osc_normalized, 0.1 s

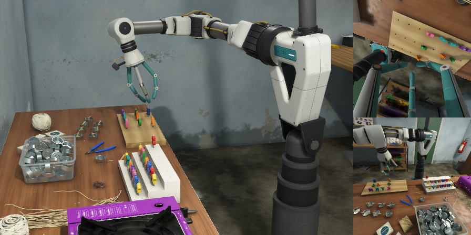R 385 -486 146, -31 12 -94, -29 -96 -3, 29, tips 0 -21 199, 18 10 199, -18 10 199. Base. Camera 894 1190 647, -33 -89 -31, -94 35 0

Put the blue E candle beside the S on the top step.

[-0.036, -0.115, -0.001, 0.007, 0.003, -0.186, 0.66, 0.000, 0.000, 0.000, 0.000, 0.000, 0.000, 0.000, 0.000, 0.000, 0.000, 0.000, 0.000]
